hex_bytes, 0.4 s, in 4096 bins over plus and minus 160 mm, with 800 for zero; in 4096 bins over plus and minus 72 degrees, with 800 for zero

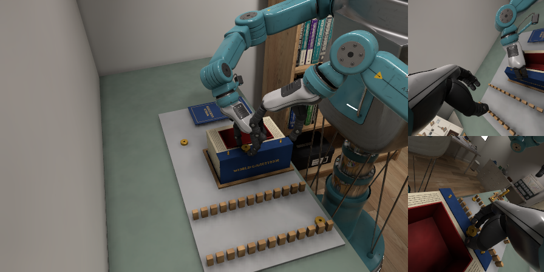R 87 619 697, 0 100 0, 62 0 -78, 35, tips 15 21 124, 24 72 125, 7 71 126. L 133 437 527, 0 100 0, 99 0 -16, 46, tips 15 -16 124, 24 -77 125, 7 -77 125. Base. Camera 748, -3 64 77, 100 5 0

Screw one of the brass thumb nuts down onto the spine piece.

7FE8027FC7F6803707E337FF8A980080076180180076F800800800800800800800865800800800800800800800800800800800800
